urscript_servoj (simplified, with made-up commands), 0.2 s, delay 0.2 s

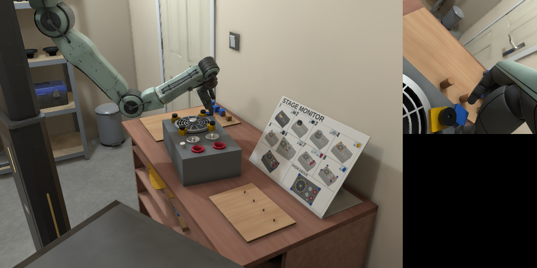R joints 35 30 90 41 -108 -89, 615 -223 150, 23 -11 -97, 41 91 -1, 27, tips 20 25 149, 20 89 150, 8 52 85, -13 49 76. Torso joints 714. Base. Camera -373 -1303 747, 59 68 -45, 75 -66 -2
servoj([0.6151, 0.5176, 1.5632, 0.7162, -1.8828, -1.5541])
rq_move(196)
set_thumb([0.020, 0.025, 0.149])
set_index([0.020, 0.089, 0.150])
set_middle([0.008, 0.052, 0.085])
set_ring([-0.013, 0.049, 0.076])
set_torso([0.714])
set_base([0.000, 0.000, 0.0000])

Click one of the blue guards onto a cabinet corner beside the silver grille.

servoj([0.5579, 0.5319, 1.5479, 0.7128, -1.8805, -1.4952])
rq_move(198)
set_thumb([0.020, 0.024, 0.149])
set_index([0.020, 0.087, 0.150])
set_middle([0.008, 0.052, 0.089])
set_ring([-0.013, 0.049, 0.079])
set_base([0.000, 0.000, 0.0001])
